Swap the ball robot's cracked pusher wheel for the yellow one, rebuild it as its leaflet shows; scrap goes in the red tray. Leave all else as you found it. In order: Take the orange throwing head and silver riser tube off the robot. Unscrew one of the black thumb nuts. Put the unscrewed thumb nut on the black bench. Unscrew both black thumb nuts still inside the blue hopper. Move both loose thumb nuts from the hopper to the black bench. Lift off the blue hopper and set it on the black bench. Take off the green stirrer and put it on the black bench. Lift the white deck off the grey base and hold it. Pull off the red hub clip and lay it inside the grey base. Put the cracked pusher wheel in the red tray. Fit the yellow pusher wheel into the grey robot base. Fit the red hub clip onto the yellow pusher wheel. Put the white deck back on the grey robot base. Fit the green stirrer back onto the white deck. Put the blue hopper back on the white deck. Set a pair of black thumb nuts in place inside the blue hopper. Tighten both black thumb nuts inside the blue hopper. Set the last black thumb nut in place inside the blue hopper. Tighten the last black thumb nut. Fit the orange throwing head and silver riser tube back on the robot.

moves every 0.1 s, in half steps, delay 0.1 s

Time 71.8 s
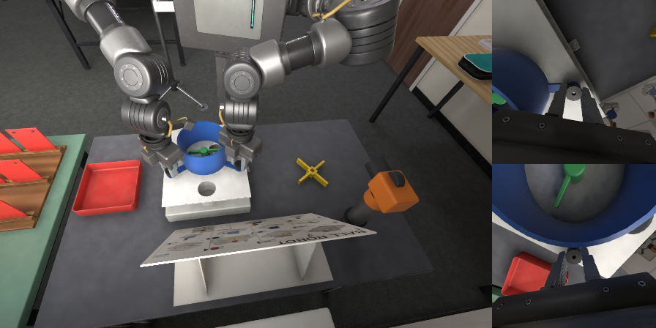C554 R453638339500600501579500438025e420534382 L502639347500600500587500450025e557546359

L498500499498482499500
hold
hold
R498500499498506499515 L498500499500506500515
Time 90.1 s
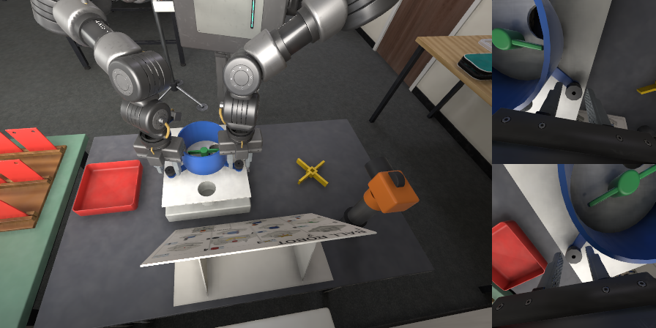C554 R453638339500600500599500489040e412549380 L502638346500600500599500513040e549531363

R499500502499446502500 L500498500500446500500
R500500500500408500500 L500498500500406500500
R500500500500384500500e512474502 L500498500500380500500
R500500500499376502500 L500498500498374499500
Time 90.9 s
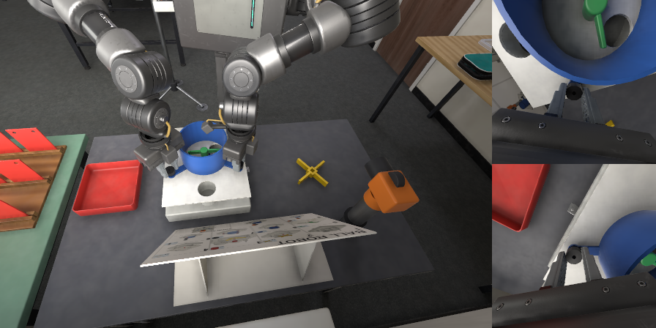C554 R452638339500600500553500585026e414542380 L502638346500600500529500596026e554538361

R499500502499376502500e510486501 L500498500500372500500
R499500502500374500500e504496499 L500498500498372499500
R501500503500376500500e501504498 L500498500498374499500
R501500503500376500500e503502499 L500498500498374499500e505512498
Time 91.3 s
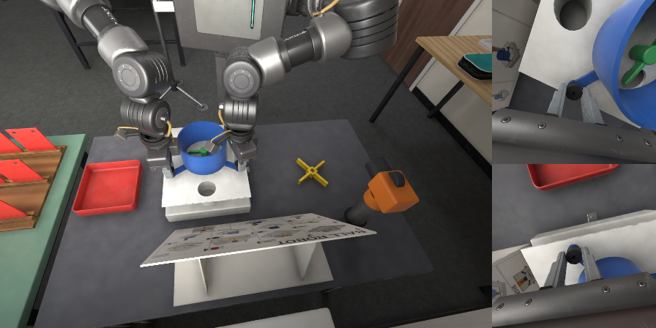C554 R452638339500600500474500597026e416538381 L502638346500600500449500586026e556543359

R501500503502374501500e501502498 L500498500498372499500e499500502
R501500503502376501500e498504499 L500498500498374499500
R501500503500376500500 L500498500498372499500e497494501
R499500502500376500500e500500500 L500498500498374499500e497496501
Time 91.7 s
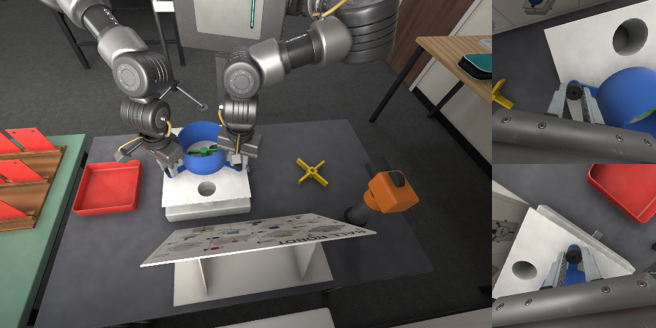C554 R453638339500600500412500547026e416538381 L502638346500600500402500520026e556545359

R499500502502376501500e502500501 L500498500498374499500
R499500502502376501500e500504500 L500498500498374499500e498498499
R499500502500376500500e500502500 L500498500500374500500e498498499
R499500502500376500500e500500500 L500498500500374500500e496492501
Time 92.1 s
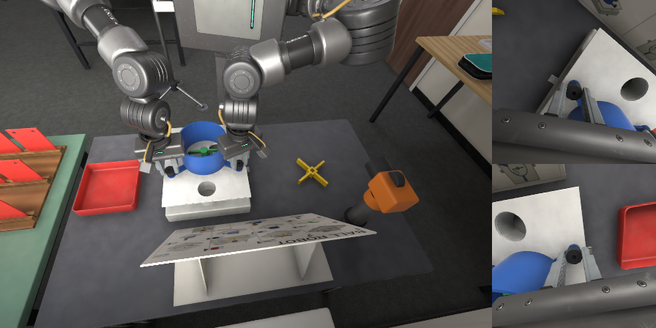C554 R453638339500600500405500468026e417538381 L502638346500600500419500441026e557545359

R499500502499374502500e502500501 L502498501500372500500e498496499
R499500502499376502500e501504498 L502498501500374500500
R499500502500376500500 L502498501500372500500e496498501
R499500502499378502500e502498501 L502498501500374500500
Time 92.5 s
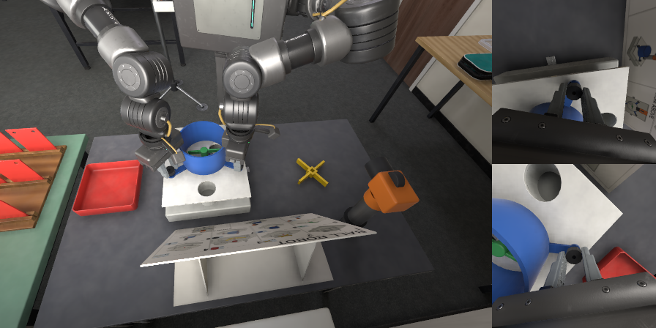C554 R453638339500600500458500409026e417538381 L502638346500600500489500401026e556545359

R499500502499376502500e500504500 L502498501498374499500e498496499
R499500502500374500500 L502498501500372500500e497496501
R499500502500374500500 L502498501500372500500
R499500502500382500500 L500498500498380499500
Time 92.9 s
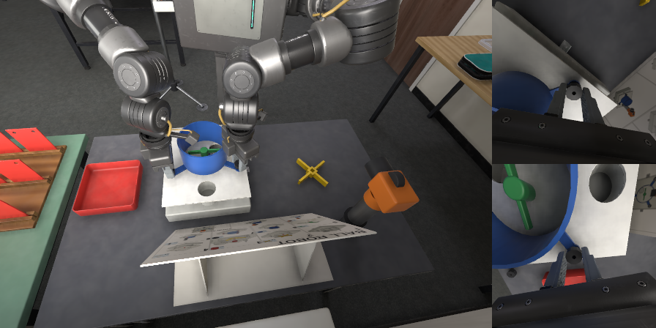C554 R453638339500600500537500407026e417538381 L502638346500600500565500424026e556545359

R499500502499420502500 L500498500500418500500
L500498500500462500500
hold
R499500502502500501500
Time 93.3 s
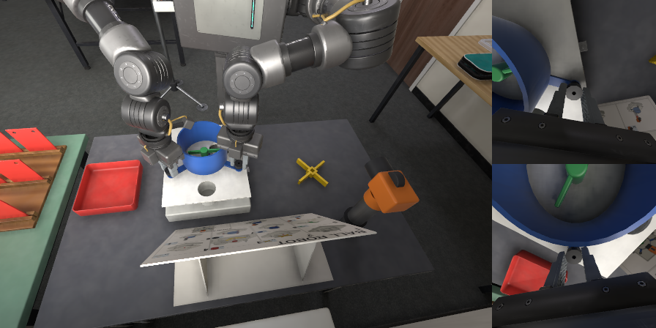C554 R453638339500600499580500441026e419534382 L502638346500600500596500472026e557547359

hold
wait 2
R499500502500506500513 L500498500500506500514
R499500502500518500500 L500498500498518499500
R499500502502556501500 L500498500498554499500e495482502
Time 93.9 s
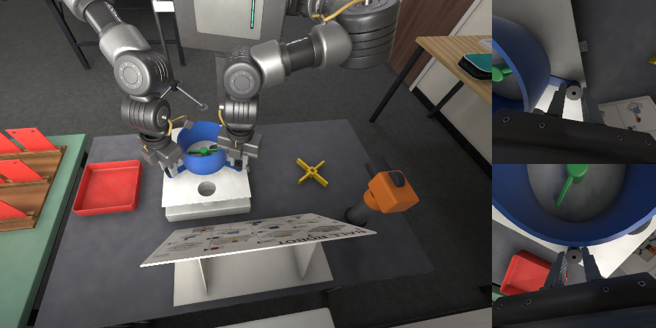C554 R453638339500600500579500439029e419534382 L502638346500600500595500470030e557547359

R500498500500594500500 L501500503500590500500
R501498498500620500500 L500500500503616499500
R500500500500624500500 L500500500501620498500e490476505
R500500500500624500500 L498500499500622500500
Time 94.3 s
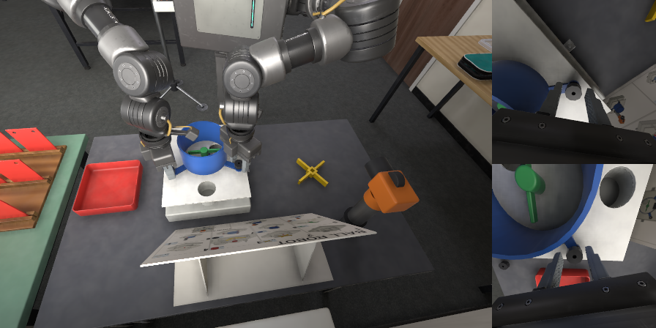C554 R453638339500600500531500405039e417538381 L502638346501600500563500422040e556544359

R500500500500624500500 L499500502500620500500
R500498500500626500500 L500500500502622501500e489474507
R500500500500626500500 L502500501500620500500
R500500500499624502500 L502498501500620500500
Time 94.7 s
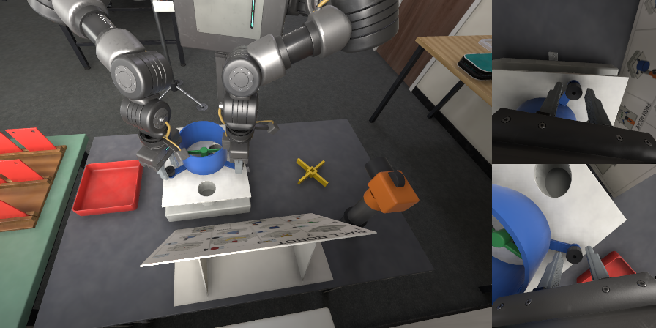C554 R453638339500600500451500413039e414544380 L502638346500600500488500401040e554540360

R500500500499624502500e494518498 L499498502500620500500
R500500500499624502500e498506499 L500498500500620500500
R499500502500624500500e500498500 L500500500500620500500
R499500502500626500500e500496500 L500500500500622500500e492488504
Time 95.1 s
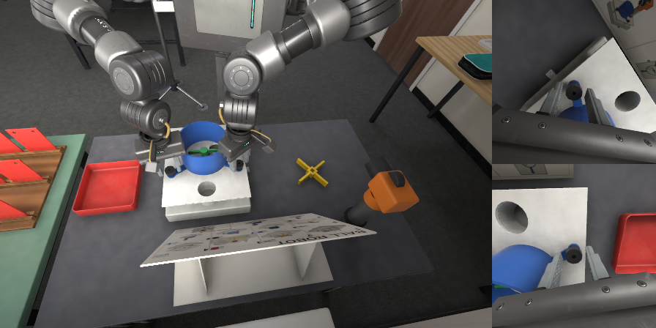C554 R452638339500600500403500475039e412547380 L502638346500600500422500438040e552535362

R500500500500624500500e500500500 L500500500500622500500
R500500500500624500500e500500500 L500500500501620498500e503506499
R502500501500626500500e503504499 L500500500500622500500
R500498500499624502500e500498500 L500500500500620500500e503506499
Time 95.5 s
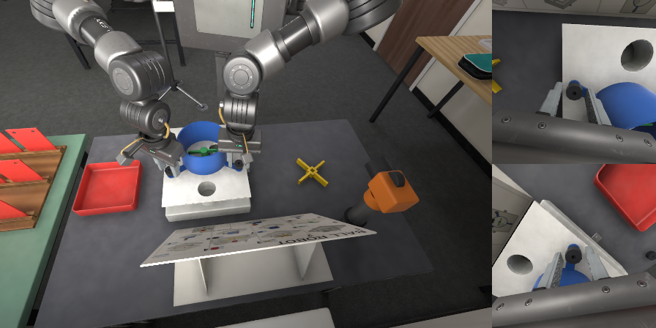C554 R452638339500600500416500554039e412547380 L502638346501600500401501513040e551533362

R500500500499624502500e500500500 L500498500500620500500e500498500
R500500500500624500500e500500500 L499500502500622500500
R502500501500626500500e500498500 L500500500500622500500e500500500
R500500500500624500500e500500500 L500500500501622498500
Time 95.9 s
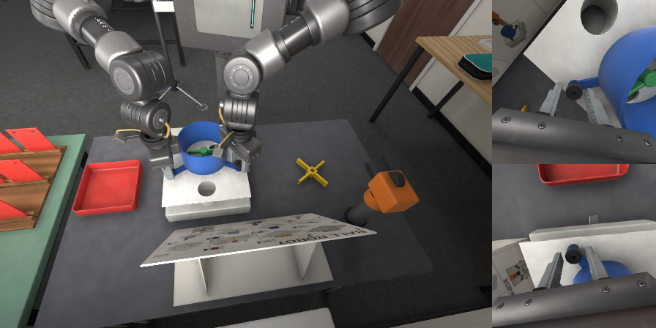C554 R453638339500600500481500598039e412547380 L502638346500600500440500580040e551533362

R499500502500626500500e502496501 L500498500501620498500e501506498
R500500500500624500500 L500498500500620500500
R500498500500626500500e500500500 L500500500502622501500e507506498
R502500501500624500500e500502500 L500500500500622500500
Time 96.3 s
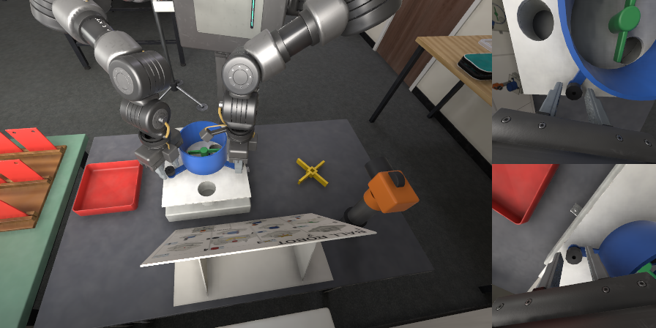C554 R453638339500600500559500581039e412547380 L502638346500600500514500599040e551533362

R500498500499624502500e502494501 L500500500500622500500e503506499
R499500502500624500500 L500500500500620500500e503504499
R500498500500618500500 L502500501501612498500
R500502500500582500500 L500500500501578498500
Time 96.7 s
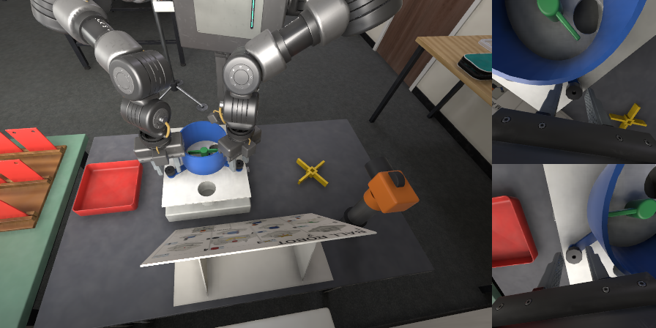C554 R453638339500600500599500512039e412548380 L502638346500600500580500559040e551533362

hold
hold
R500498500500500500500 L502500501500500500500
L502500501
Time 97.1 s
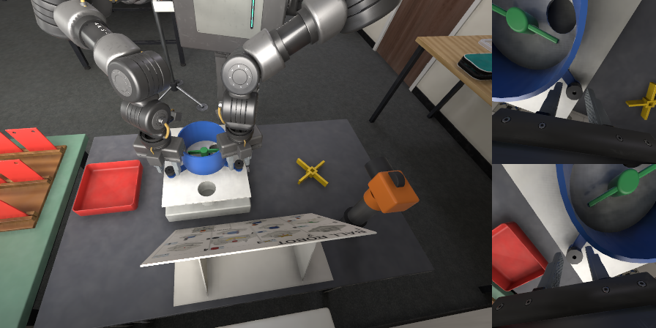C554 R452638339500600500599500487039e411550379 L502638346501600500592499538040e550532363

hold
R500500500500496500460 L499500502502496501460
R499500502500490500500 L499500502501490503500
R500500500500466500500 L499500502501466503500
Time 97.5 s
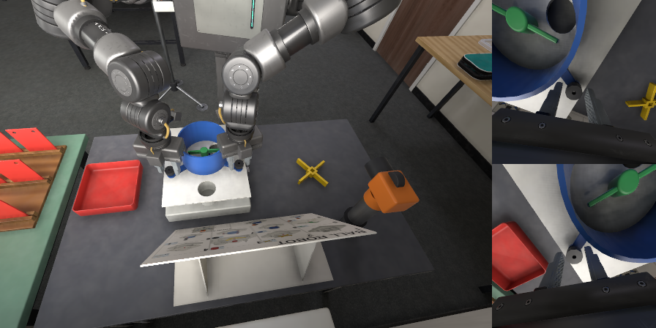C554 R452638339500600500599500488030e411550379 L502638346500600500592500539036e550532363

R499498502500426500500e501480503 L500498500499430502500
R499498502500394500500 L500498500500398500500
R499498502500380500500e511464504 L500498500500384500500
R499498502500378500500 L500498500500380500500
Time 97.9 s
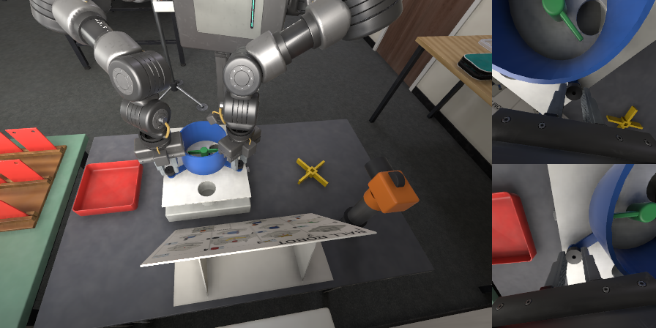C554 R453638339500600500593500537025e412548380 L502638346500600500564500577026e552535362

R499498502500376500500 L500498500500380500500
R499498502500376500500 L500498500500380500500
R499498502500376500500e515468505 L500496500500380500500
R499498502500378500500 L500496500500380500500
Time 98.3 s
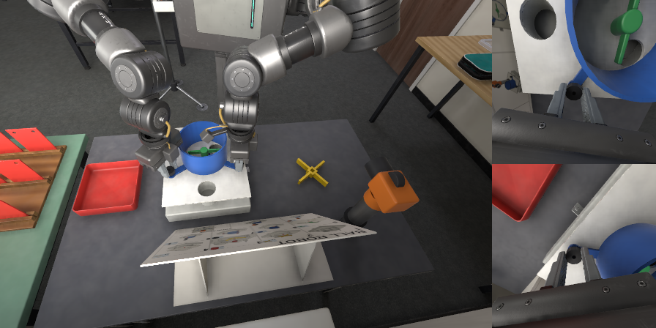C554 R453638339500600500538500592025e414542380 L502638346500600500491500600026e555540360

R499496502500376500500e511478504 L500496500500380500500
R499496502500376500500e504492501 L500496500500380500500
R499496502500378500500 L500496500500382500500
R499496502500378500500e502498501 L499496502500382500500e503502499
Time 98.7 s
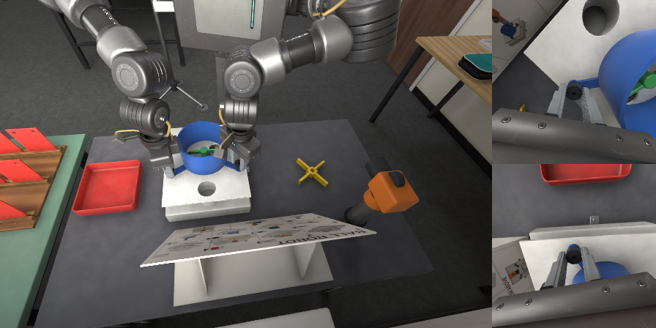C554 R453638339500600500459500591025e416538381 L502638346500600500423500564026e557544359

R499496502499378502500e500500500 L499494502500382500500e499492502
R499496502500376500500e498502499 L499494502500380500500
R499496502500376500500e497500501 L499494502500380500500e497490501
R499496502500378500500 L499494502502380501500
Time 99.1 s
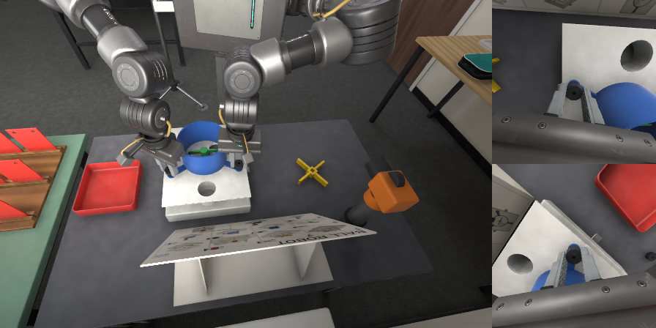C554 R453638339500600500406500534025e416538381 L502638346500600500400500492026e557545359

R499496502498378499500e499496502 L499494502500382500500e500494500
R499494502500376500500e497500501 L499494502500380500500e502494501
R499494502500376500500 L502498501500380500500
R499494502500378500500e497498501 L501498503500404500500
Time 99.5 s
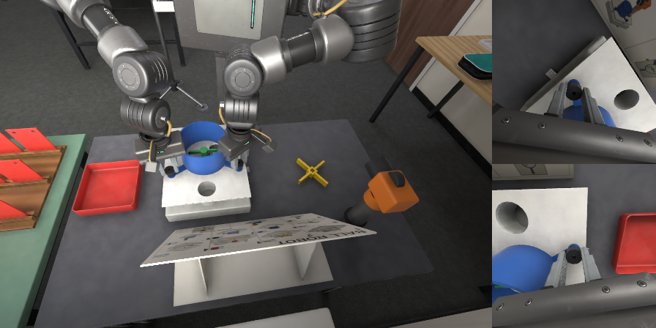C554 R453638339500600500410500456025e417538381 L502637346500600500435500424026e557544359

R499494502500378500500e499494502 L501500503500446500500
R499498502500378500500e498502499 L499500502500482500500
R500500500500378500500e500500500
R500500500500400500500
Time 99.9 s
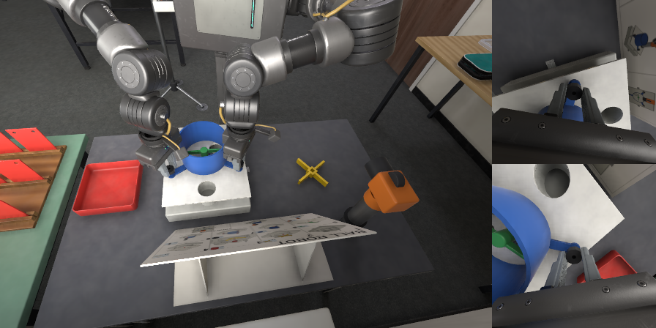C554 R452637339500600500468500405025e417537381 L502637346500600500463500407026e557546359

R500500500500442500500
hold
hold
hold
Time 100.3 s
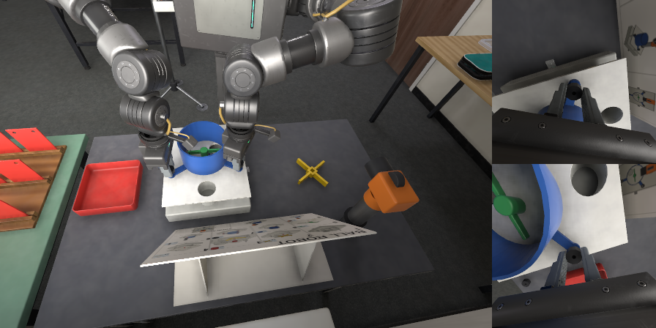C554 R452637339500600500503500400025e417537381 L502637346500600500463500407026e557546359

R500494500 L500494500e499488502
R499488502 L500490500e494478504
R499478502 L500478500e495464507
R499472502 L499468502e499462508
R494470504500504500500 L502450501
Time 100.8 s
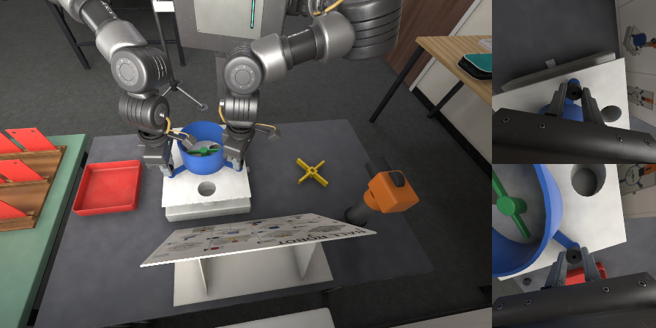C554 R453635339500600500503500400025e417535382 L502635346500600500463500407026e557542360

R487476512500510500500 L506446502500502500500
R472494526500522500500 L514460503500508500500
R457512538502532501500 L526488505500514500500
R446530547502538501500 L540528507503522499500
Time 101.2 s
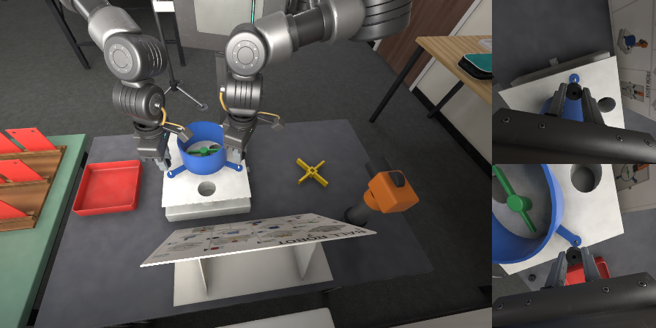C554 R451631340500600499499499400025e413532383 L502627346499600500463500407026e559535361

R441536549500540500500 L550558509500526500500
R442538552500542500500 L558582510500530500500
R441536554500544500500 L562592511500534500500
R442534552502542501500 L564594512500536500500
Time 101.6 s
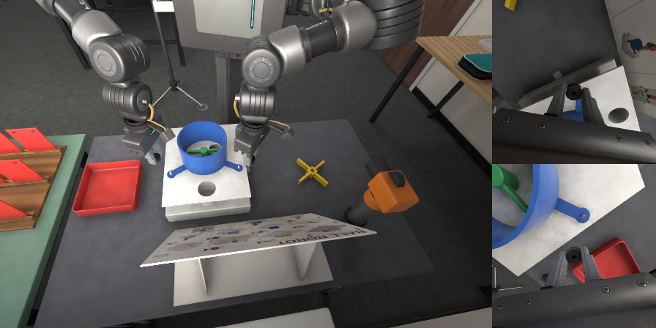C554 R439637350500600500471500404025e399536386 L511635348500600500447500415026e566540360

R440536551500542500500 L564594512500534500500
R439538553500542500500 L562592511500532500500
R441538554500544500500 L556588511500530500500
R442536552502542501500 L538570507500522500500
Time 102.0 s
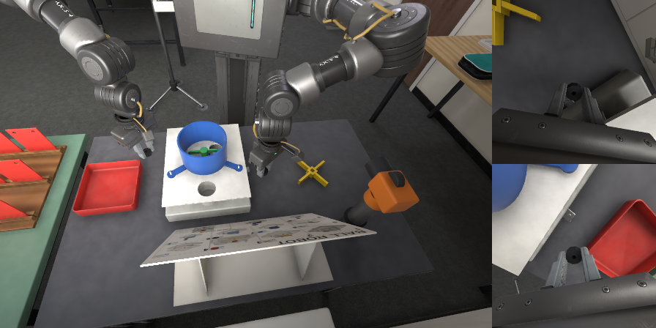C554 R428644360500600500445500416025e386541390 L524653350500600501429500429026e575552360

R441536554502542501500 L524554504500512500500
R442536552500542500500 L508532501
R439538553500542500500e428548543 L504518501
R439536553500542500500e431550546 L500506500
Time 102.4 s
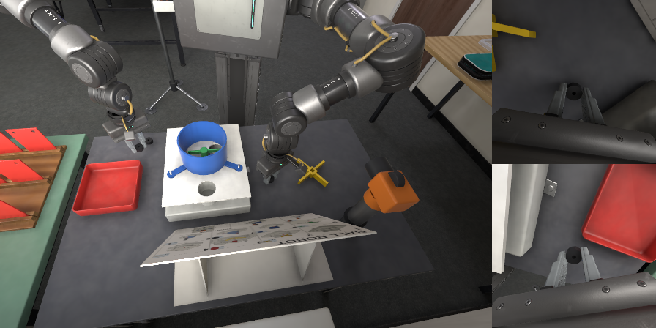C554 R417651370500600500424500435025e374546395 L529665351500600501423500437026e578560360

R439536553500542500500
R444536551500542500500 L500502500500500500500
R448536546500538500500e450538546
R462534536500528500500e462544537
